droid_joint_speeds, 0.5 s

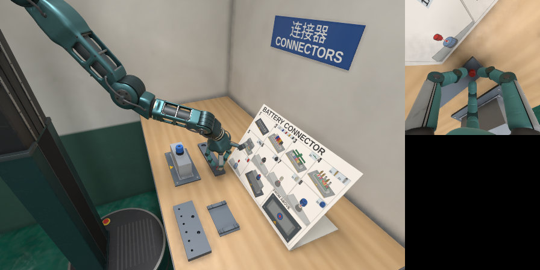R joints 23 27 47 34 -46 122, 541 -143 842, 0 0 -100, -96 -29 0, 24, tips 0 -21 152, 18 10 152, -18 10 152. Torso joints 834. Base. Camera 287 -736 1432, 25 79 -56, 95 -31 -2

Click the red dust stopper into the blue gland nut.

[0.00, 0.07, -0.23, 0.10, 0.13, -0.14, 0.83, 0.000, 0.000, 0.000, 0.000, 0.000, 0.000, 0.000, 0.000, 0.000, 0.000, 0.000, 0.000, 0.000]
